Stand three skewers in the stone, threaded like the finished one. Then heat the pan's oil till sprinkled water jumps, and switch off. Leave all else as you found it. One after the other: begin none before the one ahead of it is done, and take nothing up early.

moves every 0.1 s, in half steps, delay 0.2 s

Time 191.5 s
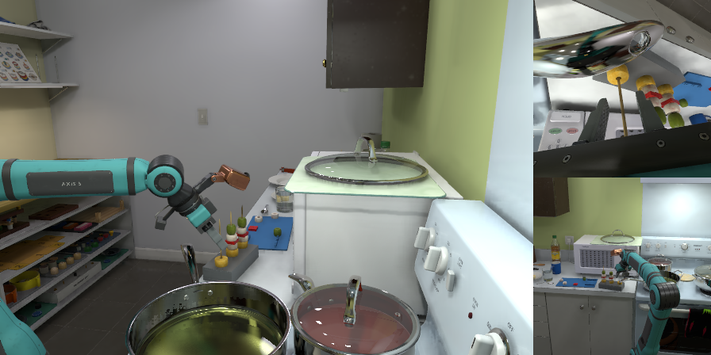C513 R470598481550584523459500591039

R506406532
R511438565500502500500
R521474598
R525498616500502500500
R527510624500502500500
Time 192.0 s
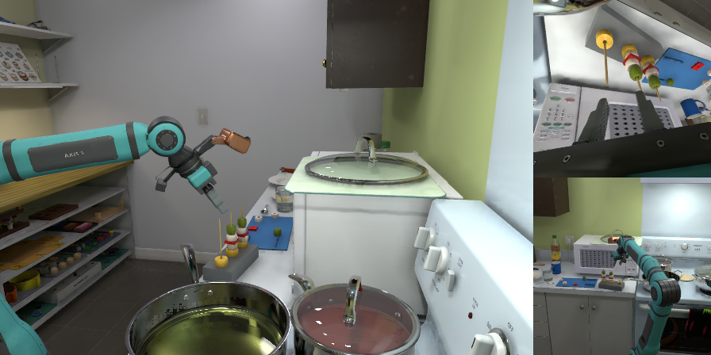C513 R472576490550584522460500591039

R526512627
R526514627503504501500
R525520625
R527526624
R526530622500502500500
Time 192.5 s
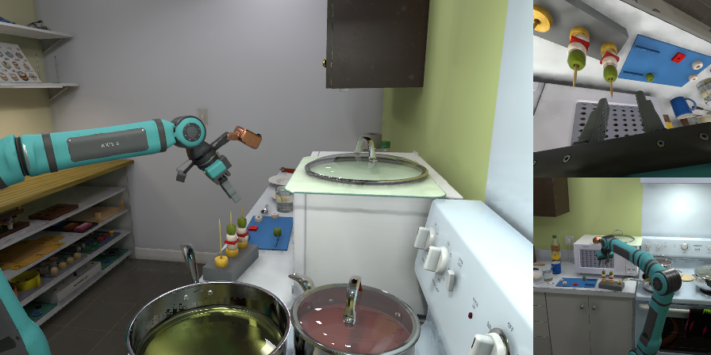C513 R478580518550584521462500592039

R525536620
R522540619500502500500
R522548615500502500500
R522552613
R523556610503502501500
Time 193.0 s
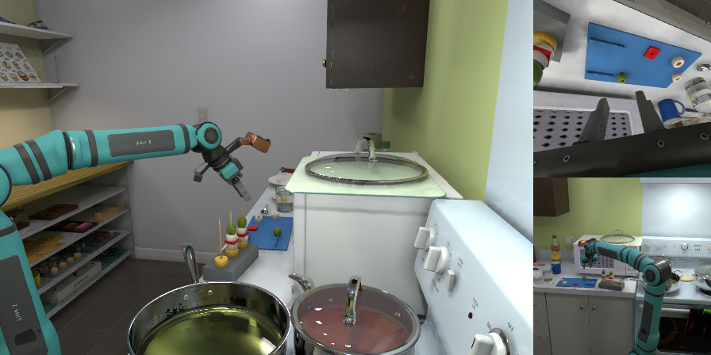C513 R484588545550585519464501593039

R522558608503502501500
R521560607
R521558607500502500500
R520554600500502500500
R518548590
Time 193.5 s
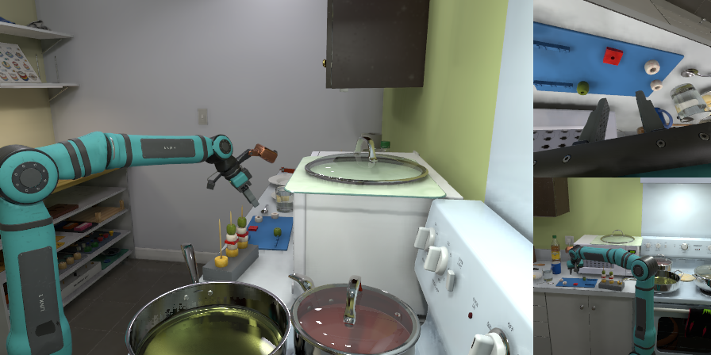C513 R489602570550585518465500594039

R514536566502502499500
R508522542
R502510519
hold
hold
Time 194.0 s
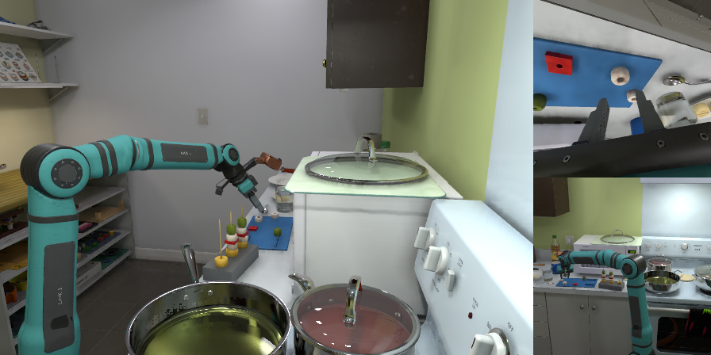C513 R493610585550585518467500594039

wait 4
R498494496
hold
hold
hold
R497506499500500500497
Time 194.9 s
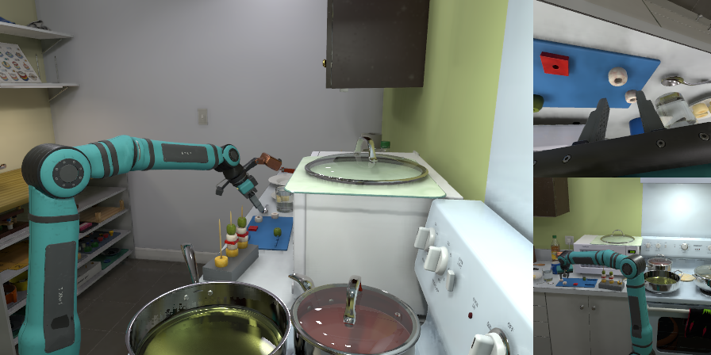C513 R493610585550585518467500594039

R497514499
R499524498
R499528498
R498530496
R497530499
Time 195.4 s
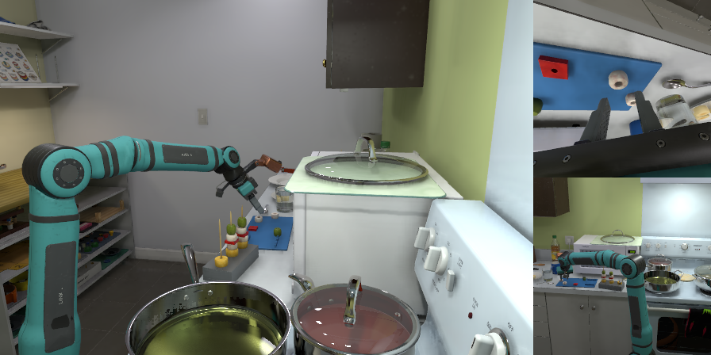C513 R493613585550585518467500594036

R497526499
R497522499
hold
hold
hold
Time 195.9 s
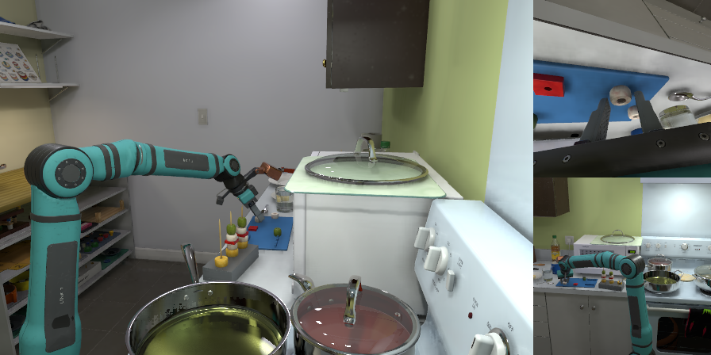C513 R493619585550585518467500594036

R499498498500500500491
hold
hold
hold
hold
